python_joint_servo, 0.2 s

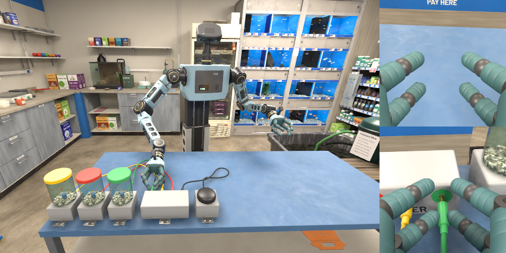R joints 5 48 -29 84 140 30 8, 585 -443 919, 90 -29 -33, -31 -95 0, 15, tips 19 -15 131, 19 16 131, -19 11 129, -19 -11 129. L joints -26 28 13 126 42 -30 79, 497 308 1043, 93 -20 -32, -21 -98 0, 36, tips 19 26 131, 19 -26 131, -19 -26 131, -19 26 131. Torso joints 820. Base. Camera 1200 -481 1411, -89 29 -35, 30 95 1
right.servo_j([0.085, 0.833, -0.499, 1.460, 2.451, 0.532, 0.145])
right.gripper.move(0.015)
right.move_thumb(0.019, -0.015, 0.131)
right.move_index(0.019, 0.016, 0.131)
right.move_middle(-0.019, 0.011, 0.129)
right.move_ring(-0.019, -0.011, 0.129)
left.servo_j([-0.462, 0.492, 0.227, 2.191, 0.728, -0.518, 1.382])
left.gripper.move(0.036)
left.move_thumb(0.019, 0.026, 0.131)
left.move_index(0.019, -0.026, 0.131)
left.move_middle(-0.019, -0.026, 0.131)
left.move_ring(-0.019, 0.026, 0.131)
torso.move(0.820)
base.move(0.000, 0.000, 0.000)

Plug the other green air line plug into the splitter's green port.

right.servo_j([0.132, 0.849, -0.534, 1.444, 2.546, 0.531, 0.081])
right.move_thumb(0.019, -0.016, 0.131)
right.move_middle(-0.019, -0.007, 0.119)
right.move_ring(-0.019, 0.008, 0.118)
left.servo_j([-0.460, 0.492, 0.226, 2.189, 0.727, -0.519, 1.382])
